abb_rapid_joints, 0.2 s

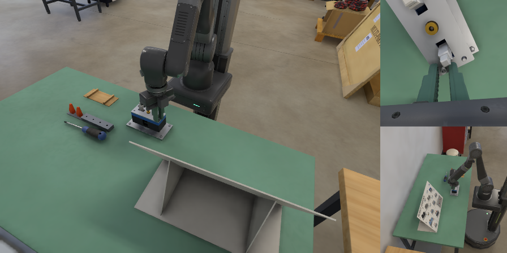R joints -11 29 115 0 36 -57, 401 3 91, 0 0 -100, -93 36 0, 13. Torso joints 506. Base. Camera 852 330 612, -64 -28 -71, -46 88 7
MoveAbsJ [-11.4,29.0,115.3,0.1,35.7,-57.3], vmax, fine, tool0;
g_MoveTo 12.8;
Set_torso [505.8];
Set_base [0.0,0.0,0.0];

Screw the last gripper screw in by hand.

MoveAbsJ [-11.5,28.8,115.6,-0.3,35.3,-85.0], vmax, fine, tool0;
Set_base [-0.1,0.0,0.0];
